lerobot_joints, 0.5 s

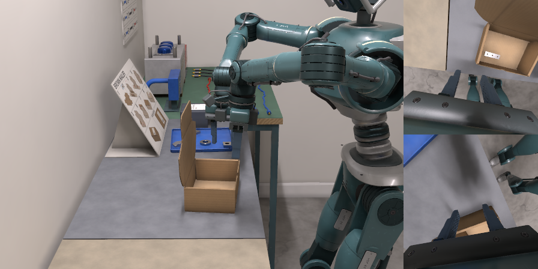R joints 100 30 -115 108 -88 68 4, 415 -103 112, 1 1 -100, -95 31 -1, 51. L joints 119 52 -120 124 -83 73 -119, 391 205 200, 9 -1 -100, -10 -100 0, 45. Torso joints 475. Base. Camera 464 1557 727, 1 -94 -34, -100 -1 -2
{"right_j1.pos": 99.9, "right_j2.pos": 30.3, "right_j3.pos": -114.8, "right_j4.pos": 108.3, "right_j5.pos": -88.3, "right_j6.pos": 68.1, "right_j7.pos": 4.1, "right_grip.pos": 46, "left_j1.pos": 119.0, "left_j2.pos": 52.0, "left_j3.pos": -120.2, "left_j4.pos": 123.6, "left_j5.pos": -83.5, "left_j6.pos": 72.7, "left_j7.pos": -119.0, "left_grip.pos": 40, "t1.pos": 475.0, "forward.pos": 0.0, "left.pos": 0.0, "turn_left.pos": 0.0}

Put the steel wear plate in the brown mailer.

{"right_j1.pos": 102.3, "right_j2.pos": 51.2, "right_j3.pos": -119.3, "right_j4.pos": 107.7, "right_j5.pos": -88.8, "right_j6.pos": 68.6, "right_j7.pos": -9.4, "right_grip.pos": 49, "left_j1.pos": 118.9, "left_j2.pos": 52.0, "left_j3.pos": -120.3, "left_j4.pos": 123.6, "left_j5.pos": -83.7, "left_j6.pos": 72.7, "left_j7.pos": -118.9, "left_grip.pos": 40, "t1.pos": 476.2, "forward.pos": 0.0, "left.pos": 0.0, "turn_left.pos": 0.0}
